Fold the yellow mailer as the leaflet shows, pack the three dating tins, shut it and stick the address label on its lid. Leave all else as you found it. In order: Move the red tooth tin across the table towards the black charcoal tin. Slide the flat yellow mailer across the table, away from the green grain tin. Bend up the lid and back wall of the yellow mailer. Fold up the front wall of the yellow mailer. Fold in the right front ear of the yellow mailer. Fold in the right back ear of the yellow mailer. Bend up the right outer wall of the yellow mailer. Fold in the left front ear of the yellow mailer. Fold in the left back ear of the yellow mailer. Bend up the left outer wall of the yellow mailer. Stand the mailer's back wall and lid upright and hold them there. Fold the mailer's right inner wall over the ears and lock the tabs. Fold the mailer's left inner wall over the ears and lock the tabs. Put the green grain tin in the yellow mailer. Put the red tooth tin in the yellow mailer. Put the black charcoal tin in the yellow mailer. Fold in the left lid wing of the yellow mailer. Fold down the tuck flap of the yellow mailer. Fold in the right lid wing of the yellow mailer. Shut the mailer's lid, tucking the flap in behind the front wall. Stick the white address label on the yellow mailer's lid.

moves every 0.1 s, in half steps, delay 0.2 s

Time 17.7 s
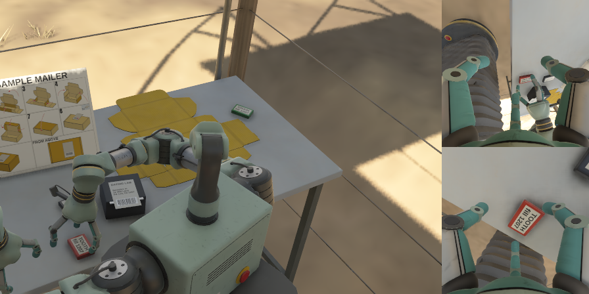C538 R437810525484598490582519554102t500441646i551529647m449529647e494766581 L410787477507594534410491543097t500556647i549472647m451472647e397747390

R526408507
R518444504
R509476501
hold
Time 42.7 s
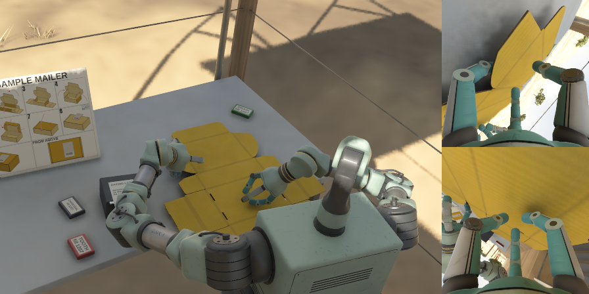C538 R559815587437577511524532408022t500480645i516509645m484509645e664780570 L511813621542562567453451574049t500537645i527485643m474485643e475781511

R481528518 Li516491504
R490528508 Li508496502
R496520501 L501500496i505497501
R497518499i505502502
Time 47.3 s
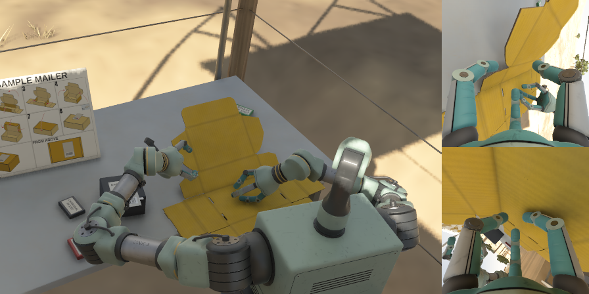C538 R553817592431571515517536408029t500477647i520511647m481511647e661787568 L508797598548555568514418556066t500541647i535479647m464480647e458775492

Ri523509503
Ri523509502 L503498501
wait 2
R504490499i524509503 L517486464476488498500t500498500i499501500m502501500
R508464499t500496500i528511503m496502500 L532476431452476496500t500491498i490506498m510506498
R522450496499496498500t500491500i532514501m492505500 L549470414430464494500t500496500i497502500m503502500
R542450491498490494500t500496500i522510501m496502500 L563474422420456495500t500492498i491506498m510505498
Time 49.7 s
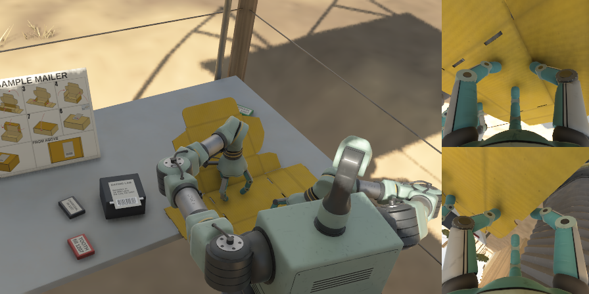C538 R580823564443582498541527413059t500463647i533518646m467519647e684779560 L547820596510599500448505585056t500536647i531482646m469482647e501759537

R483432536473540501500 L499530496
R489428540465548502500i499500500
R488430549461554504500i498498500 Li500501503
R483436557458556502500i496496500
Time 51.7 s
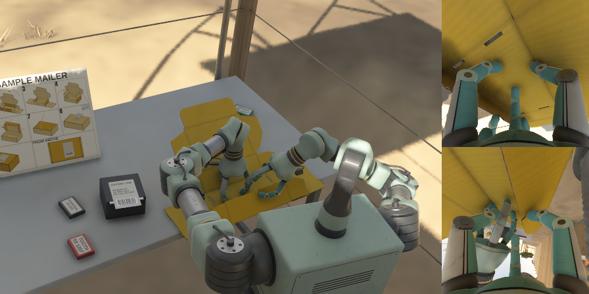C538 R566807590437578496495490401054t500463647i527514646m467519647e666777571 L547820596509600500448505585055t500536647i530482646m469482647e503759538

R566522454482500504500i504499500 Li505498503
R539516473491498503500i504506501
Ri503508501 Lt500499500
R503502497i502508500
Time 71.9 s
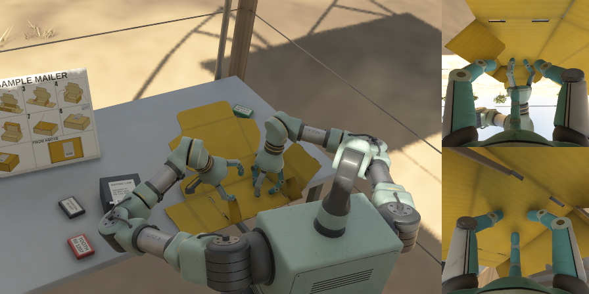C538 R572820602492599486554493416047t500468647i527516646m473515647e642759582 L542797580556574536422533553073t500545647i538477646m461477647e470780507

Rt500498501
Ri519502503
hold
Rt500498501
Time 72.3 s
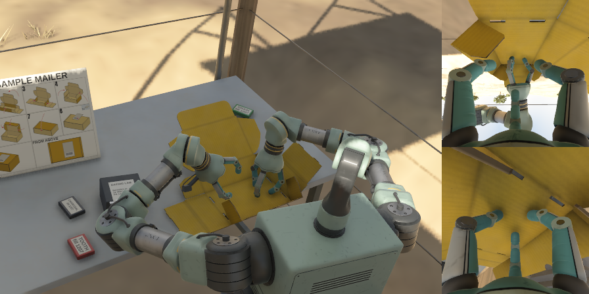C538 R572820602492599486554492416048t500467647i527516646m473515647e641759582 L540795580556574536422533553074t500545647i539477646m461477647e469779507

L496500499
Rt500499501 L456506497
L412512492
L372516487
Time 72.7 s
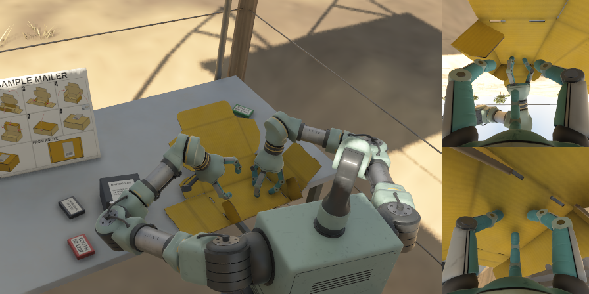C538 R572820602492599486554492416048t500468647i527516646m473515647e641759582 L540795580556574536422533553074t500545647i539477646m461477647e469779507

Ri520501504 L360518489500496500500
L380518514497480499500
L410524546495460498500
L440534564493442498500
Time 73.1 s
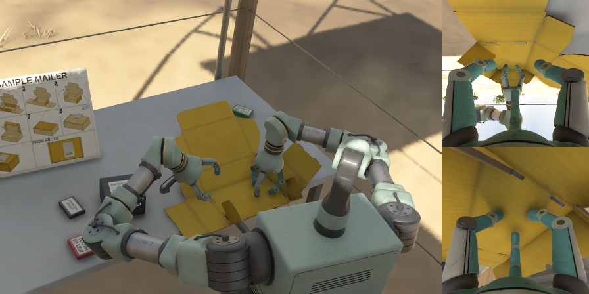C538 R572820602492599486554493416048t500468647i527516646m473515647e641759582 L522798578556574537421533552074t500545647i539477646m461477647e462778498

L461546569493434498500
L477562559493434498500
L489572546495440498500
Ri519501503 L507576536496456499500
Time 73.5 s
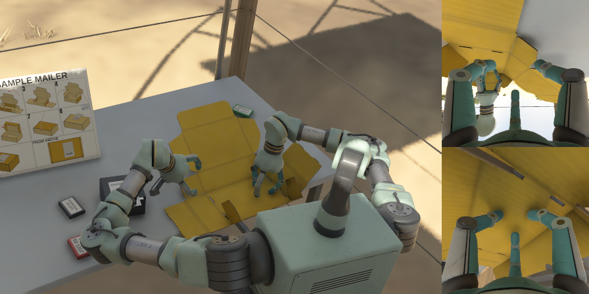C538 R572820602492599486554492416048t500468647i528516647m473515647e641758582 L511803587545575548411536527074t500545647i539477646m461477647e462779496

Rt500499500 L524568530
L542544523
L557518511
Rt500500501 L559486487500500500500
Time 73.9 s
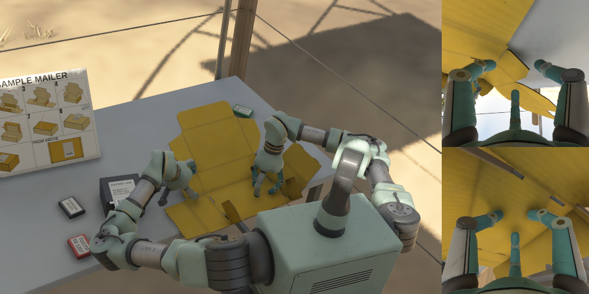C538 R572820602493599486554492416048t500468647i528516647m473515647e641758582 L511815593533576555407537505074t500545647i539477646m461477647e467786497

L560466465500504500500
L562450454502514499500
Ri519500503 L568442458503524501500
L576444481504530501500
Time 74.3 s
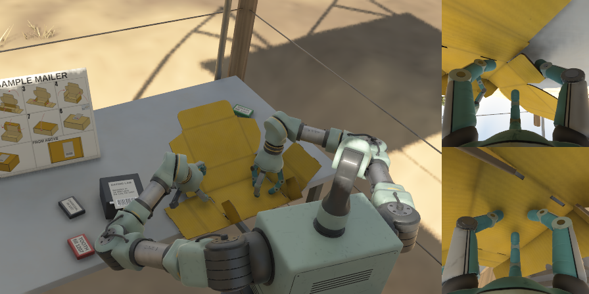C538 R572820602492599486554492416048t500468647i528517646m473515647e641758582 L520814591533576555407537505074t500545647i539477646m461477647e470789499

L579450507504534501500
L577468536503530501500
L572488557503524501500
L564508566503518501500
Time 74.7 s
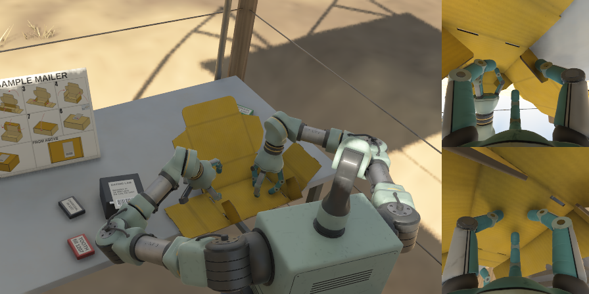C538 R572820602492599486554493416048t500468647i528516646m473515647e641759582 L531805588541575552409536520074t500546647i539477646m461477647e470786502

Ri518499504 L556522567t500498500
L545536558
L532546548
Rt500500499 L520540531500502500500
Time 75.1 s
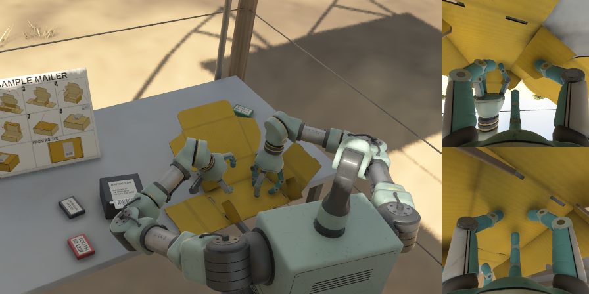C538 R572820602492599486554493416048t500468647i528516647m473515647e641759582 L541806598546575548411536529074t500545647i539477646m461477647e478784512

L510522516
L499484492
Ri519500503 L492452471t500501500
L487430452
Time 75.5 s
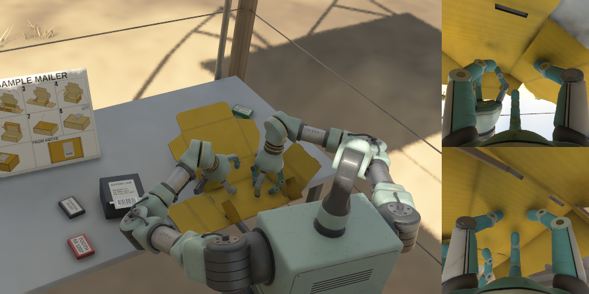C538 R572820602493599486554492416047t500468646i527515647m473515647e641758582 L544812602546575548411536530073t500544647i539477646m461477647e483786516

Rt500500501 L485424435
L485428418t500501500
Rt500500501 L487434411
Rt500500501 L491454429
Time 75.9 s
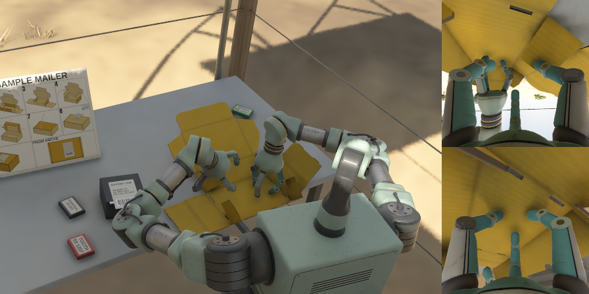C538 R572820602493599486554492416047t500468646i527516646m473515647e641758582 L542802595546575548411536530073t500544647i539477646m461477647e478783514

L495474457
hold
hold
Ri520500504
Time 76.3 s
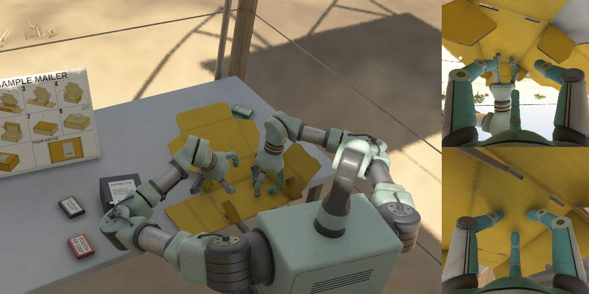C538 R572820602492599486554492416047t500469647i527516646m473515647e641759582 L540795585546575548411536530074t500545647i539477646m461477647e472780509

hold
hold
L480494473513520512500
Ri520500503 L457492446526542525500
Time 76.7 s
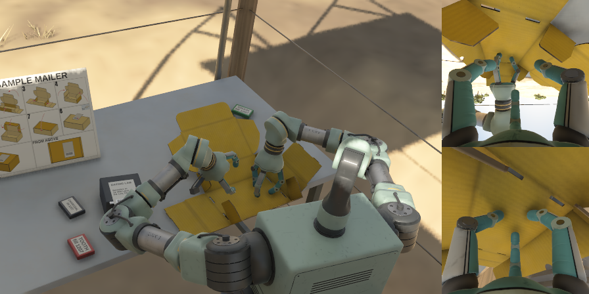C538 R572820602492599486554492416047t500469647i527516647m473515647e641759582 L540795585546575548412536530074t500545647i539477646m461477647e471780509

L434490420538558533500
L427492405543566537500
Rt500499500 L440506399544568539500
L457524394544570539500
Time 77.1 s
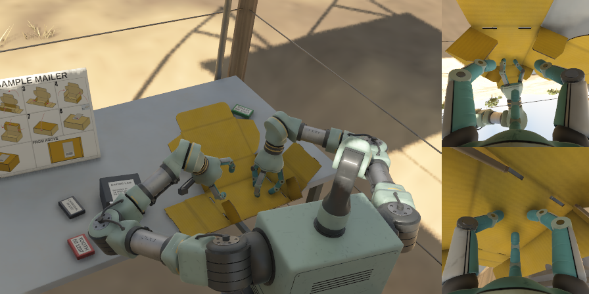C538 R572820602492599486554492416047t500469647i527516647m473515647e641758582 L533794577547574548416520551074t500545647i539477646m461477647e465778502

L479548390543568537500
L494566389543564535500
L501578393542560534500
Rt500499501 L503586403540552528500
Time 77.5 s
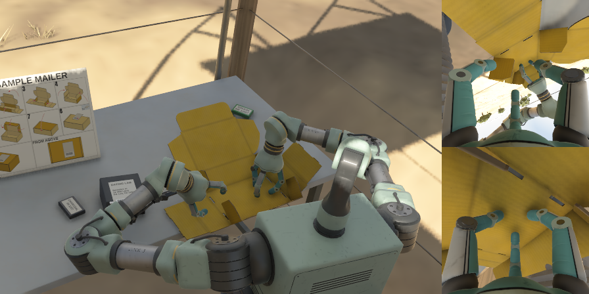C538 R572820602493599486554492416047t500469646i528516646m473515647e641758582 L526798561550572548439489579074t500545647i539477646m461477647e454776484

L504594428532538518500
L499598458523522504500
L493582492516510496500
L481558518510502492500
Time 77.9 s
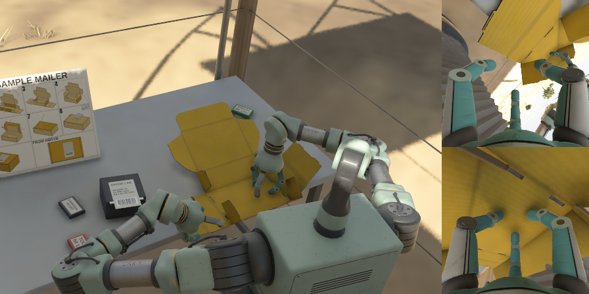C538 R572820602493599486554492416047t500469647i528516646m473515647e641758582 L526811547553569549464465587074t500545647i539477646m461477647e451779466

L473530537
L468506548
L478464544499498496500
L488422536493498494500
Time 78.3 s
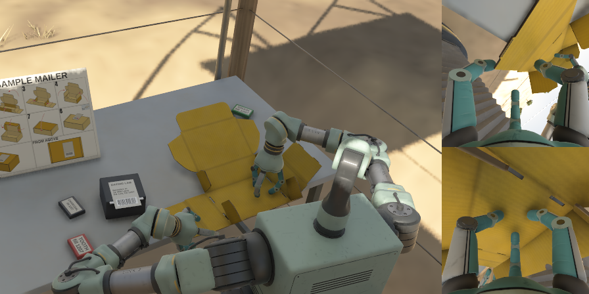C538 R572820602493599486554492416047t500469647i528516646m473515647e641759582 L524820549556564552465462585074t500545647i539477646m461477647e452783460

Rt500498501 L503392533490498491500
L517380536488498490500
L534382545485498488500i500501500
L546388556483496487500
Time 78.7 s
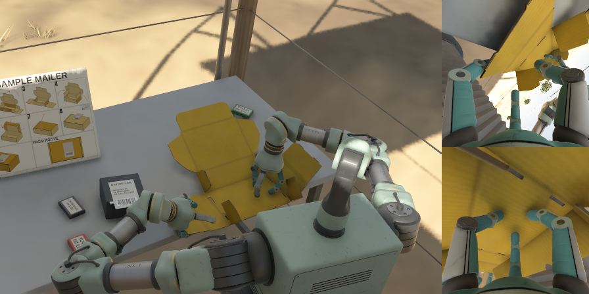C538 R572820602493599486554492416047t500469647i528516646m473515647e641759582 L521810555558564551463466586074t500545647i540476646m461477647e451780465

L560402565483496487500i498502500
L574416573483496487500i497503500e537474629
L585436580483496487500
L591456586483496489500
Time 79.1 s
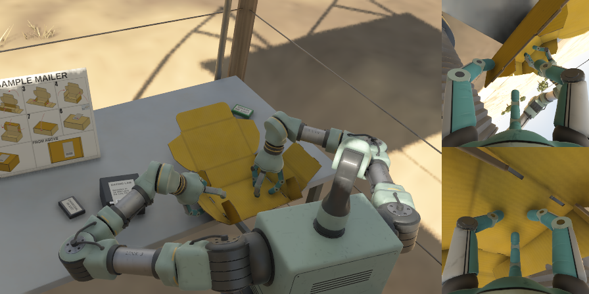C538 R572820602493599486554492416047t500469647i528516646m473515647e641759582 L528794563561564546459476588075t500545647i541476646m461477647e452775479

L596478588483496489500i497503500
L594496587483496489500
L570504564
L542500538
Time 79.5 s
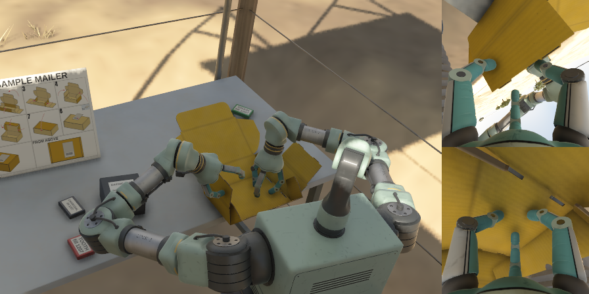C538 R572820602493599486554492416047t500469647i528516646m473515647e641759582 L542787575564564541456487589074t500545647i539478647m461477647e460773499

L512472510
Rt500497501 L495442493i496502500
L486416484
L480414482496496501500t500496500i495502500m504502500
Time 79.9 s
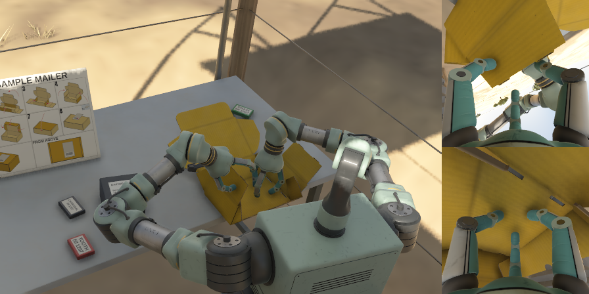C538 R572820602492599486554492416047t500469647i528516646m473515647e641759582 L548786581566564539455492589074t500545647i539478647m461477647e467773508

Ri520501504 L473446497475488513500i494503499m505503499
L468488512453478528500t500487497i485508496m516509496
L461524527436468540500t500478494i475514491m526515491
L459542534428460548500t500476493i473515489m527516489
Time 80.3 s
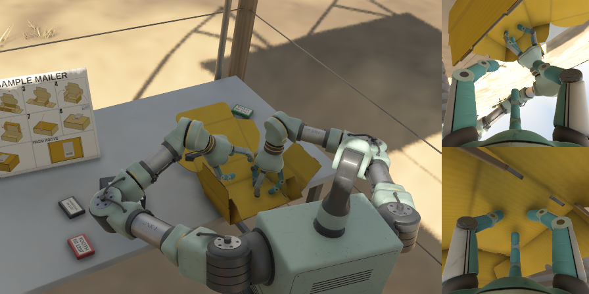C538 R572820602493599486554492416047t500469647i528516646m473515647e641759582 L545775579563568538453495588064t500541646i534481646m465480646e465765509

L456548537430454553500t500501503i504497504m496498504
L456550537432450559500m487493507
L455552535437448561500
Rt500497500 L457548535444450563500
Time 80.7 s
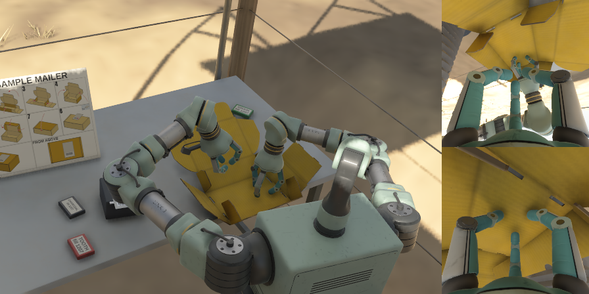C538 R572820602493599486554492416047t500469647i527516647m473515647e641758582 L538782584538591518435512575027t500525644i517490643m483490643e471749520

L469534526462462548500
L482518515i501500500
L491506505492490514500
R506522498
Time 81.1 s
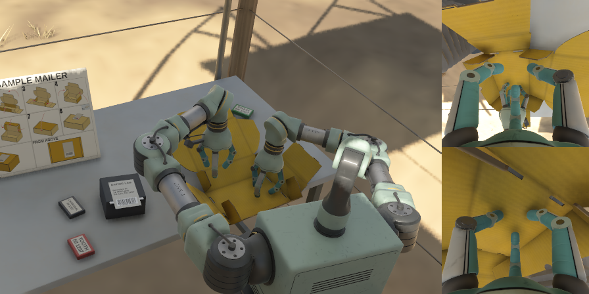C538 R572820602493599486554492416047t500468646i527515646m473515647e641758582 L531790588507600496416508554046t500532647i527484647m473485646e486737531

Rt500499501
Ri520502504
L499502504
L482514528497500497500
Rt500499501 L467532550492498495500
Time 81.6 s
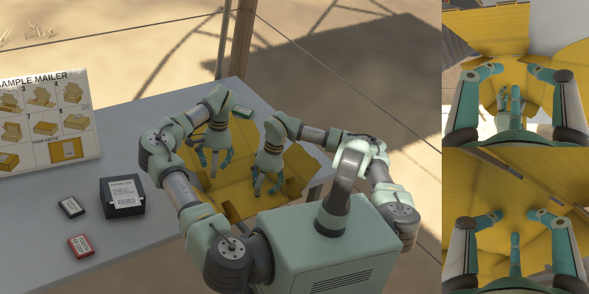C538 R572820602493599486554492416047t500468646i527515647m473515647e641758582 L530790588504600494415506552047t500532647i527484647m473485646e489735533

L467558548489498493500
L481578528486500492500
Rt500499501i520503503 L498590501486500492500
L511590483488500491500t500495500i496502500m503502501
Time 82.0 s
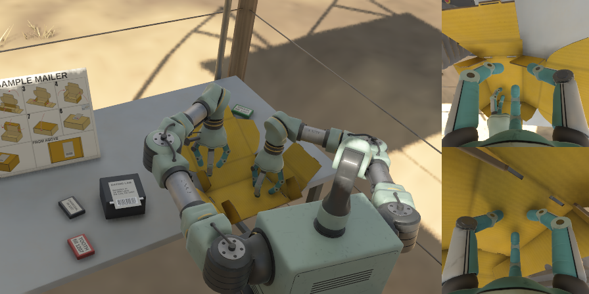C538 R572820602493599486554492416047t500468647i527515647m473515647e641758582 L526794593506599491414510551047t500532647i527484647m473485646e493737535

Ri521502503 L513566483t500496499i495503499m504502499
L509540488t500489496i486508495m513507495
Lt500496499i496502499m504502499
Lt500492498i491505497m509505497
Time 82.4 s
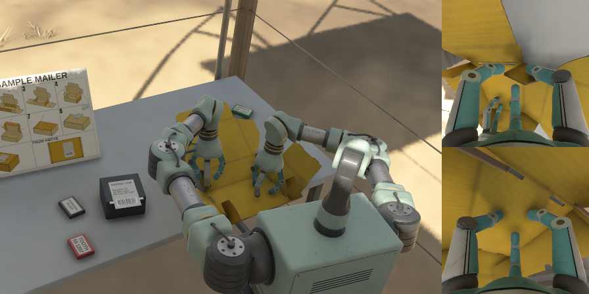C538 R572820602492599486554492416047t500469647i527516647m473515647e641758582 L527807593510598485415516550041t500528647i524486647m475486647e495745536

Rt500499500 L502500499t500500502i500500502m499500502
Lt500499502i500500502m500500502
Lt500499502i500500503m499500503
Lt500496500i498501501m502501501
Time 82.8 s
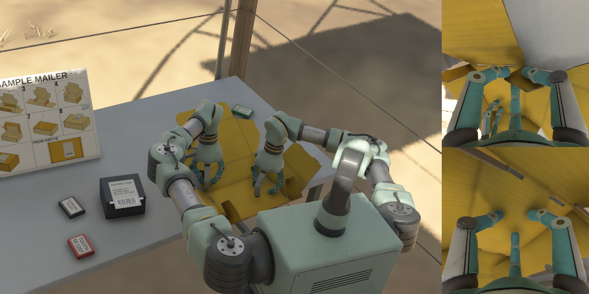C538 R572820602492599486554492416047t500468647i527516647m473515647e641758582 L527809592510598484415517550022t500521645i516491644m484490644e495747536

Lt500495500i496502500m504502500
Lt500495500i495503500m504503500
Lt500496500m504502500
Lt500495500i495503500m504502500
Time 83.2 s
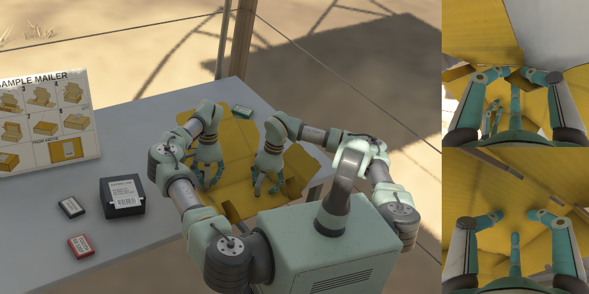C538 R572820602493599486554492416047t500468646i527516646m473515647e641758582 L527809592510598484415517550020t500518646i515491647m484491646e495747536

Lt500495500i495503500m504502500
Lt500495500i495503500m504503500
Rt500499501 Lt500495500i495503500m504503500
Lt500495500i495503500m501500500
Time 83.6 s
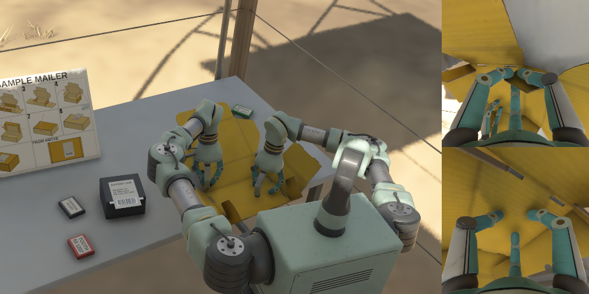C538 R572820602493599486554492416047t500468646i527516646m473515647e641758582 L527809592510598484415517550009t500512647i510494647m488493647e495747536

Lt500494499i499501499
Lt500494497i492505495m508505496
Lt500488492i482510487m519511488
Lt500481487i474515479m527516480
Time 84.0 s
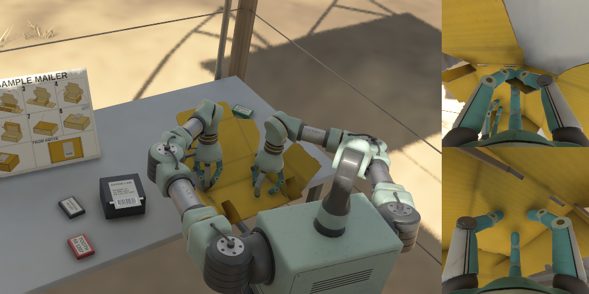C538 R572820602492599486554492416047t500468647i527516646m473515647e641758582 L527809592510598484415517550003t500508647i507496648m489493648e495747536

Lt500480487i474515478m527516479
hold
hold
L502498499
hold
L503498501
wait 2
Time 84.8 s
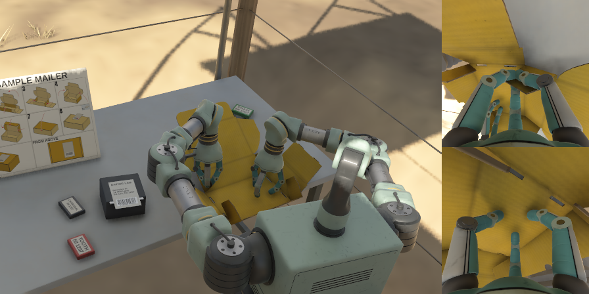C538 R572820602492599486554492416047t500469647i527516646m473515647e641758582 L527810592510598484415517550000t500507646i505497646m491495646e495747536

hold
L503498497
L514504486504492505500
Ri522502503 L528512473510482509500
L541522468511468513500
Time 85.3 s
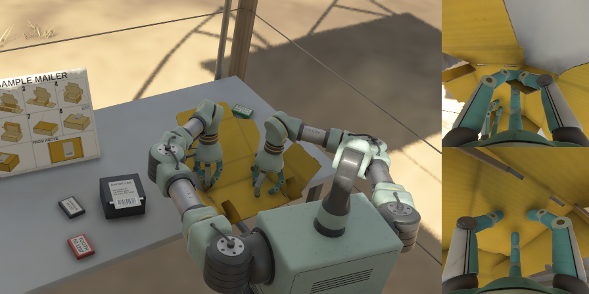C538 R572820602492599486554492416047t500469647i527516646m473515647e641758582 L527810592510598484415517550000t500507646i505497646m491495646e495747536

L547530470512454515500
L546534481511444513500i475514479
L543536491510438511500
L539534503510436509500
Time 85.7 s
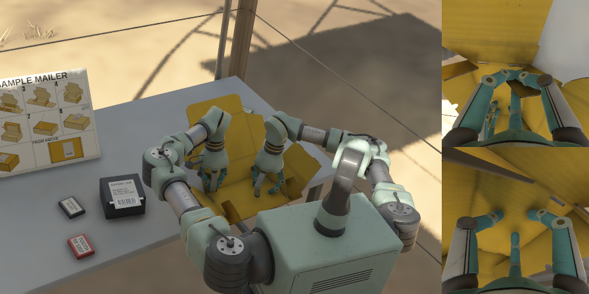C538 R572820602492599486554492416047t500469647i528516646m473515647e641758582 L532812589506599491408509539000t500506646i505498646m491495646e492750534

L534532511507436508500
L528532511507442506500e528542507
Ri521502504 L519534510504452505500
Rt500498500 L512540504503468503500
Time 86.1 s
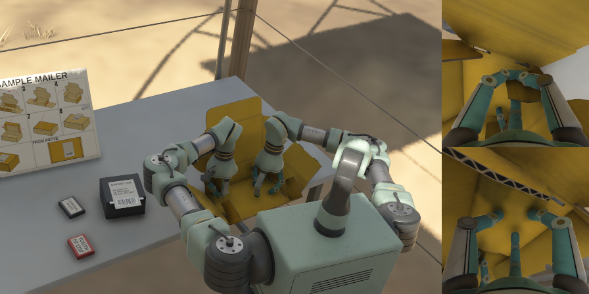C538 R572820602492599486554492416047t500469647i528516646m473515647e641758582 L537817588502600498400502508000t500506646i505498646m491496646e493755535

L507542502
Rt500499500 L502538499
Lm526513481
hold
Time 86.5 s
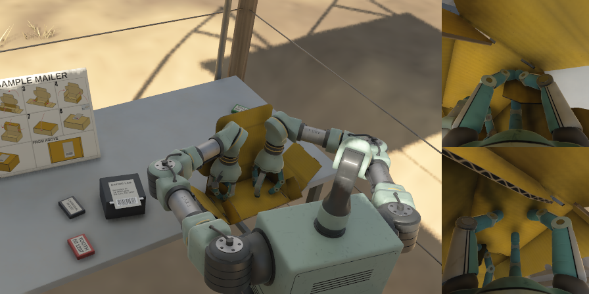C538 R572820602493599486554492416048t500468647i528515646m473515647e641759582 L540820590499600502401500487000t500506646i504498646m491497646e496759535

Ri521504504 L499532498
Rt500501500
Ri521505503
R506518500
R506494500i521505504e506502500
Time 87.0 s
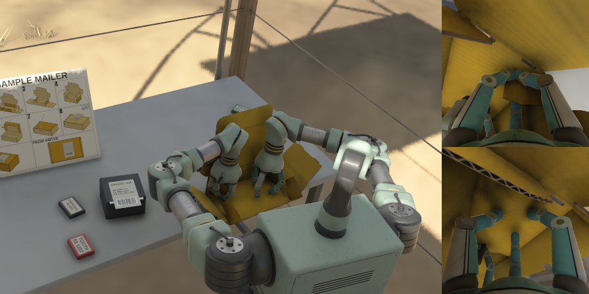C538 R572820601493599486554492416048t500467647i528515646m473515647e641759582 L540821590499600503401500486000t500506646i504498645m490497645e496760535

R509464497497500503500t500496500i525508503m496503500e517490500
R529432479493510515500t500491500i529512501m492505500
R549408454489518528500t500497500i518507499m497502500
R566390436486526537500t500492500i496503498m492505500 Li476514480
R573392426483530542500t500489500i491501498m490506500
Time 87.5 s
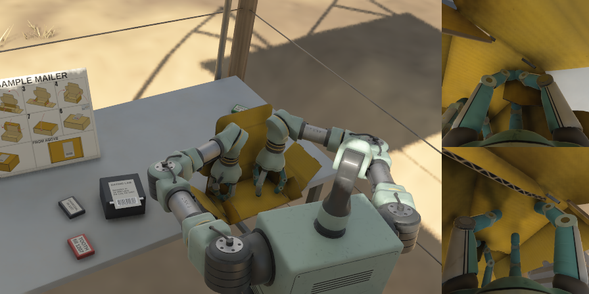C538 R574817601491598485554492416067t500464647i548521650m469518647e643758582 L540821591500600503401500485000t500506645i504497645m490497645e496760535

R583406431482532543500t500481500i498505498m484510500
R594426442478532544500t500494500i496501499m494503500
R611452460475530543500t500492500i504504500m492505500
R623470474473528544500i503502500m495502500
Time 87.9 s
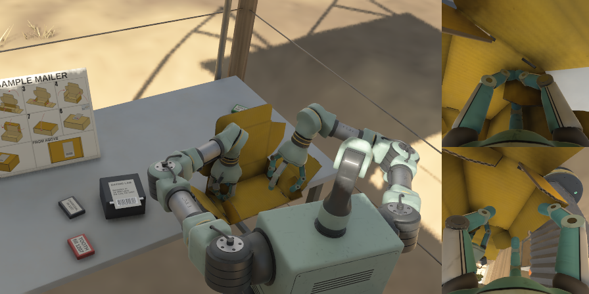C538 R583801591469593481542495409084t500450647i546525647m458524647e666759577 L540821591499600503401500485000t500506645i504498645m490498645e496760535

R629480491473528542500t500487500i511506500m488507500
R630484501473526542500t500486500i512507500m487507500
R629484510471524538500t500489500
R624488514473520536500m495503499
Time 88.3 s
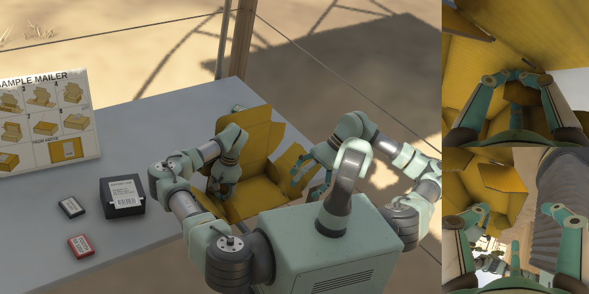C538 R600794585445580476529491405102t500441647i551529647m449529647e690762562 L540821591499600503401500485000t500506645i504498645m490498645e496760535

R604508517476518532500
R578534516481516528500
R546566515488512519500
R518586515493508511500
